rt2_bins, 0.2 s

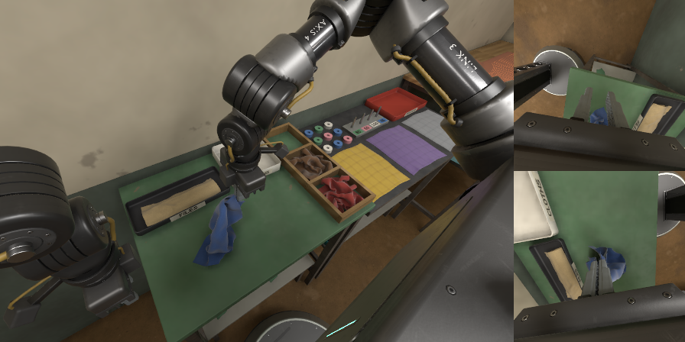R 441 -10 165, 9 0 -100, -99 7 -9, 2. L 390 271 149, 0 0 -100, 100 -4 0, 25. Base. Camera 161 175 615, 52 -43 -74, -60 -80 5

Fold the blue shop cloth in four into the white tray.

0 128 110 112 127 132 128 248 126 115 123 128 128 128 198 128 128 128
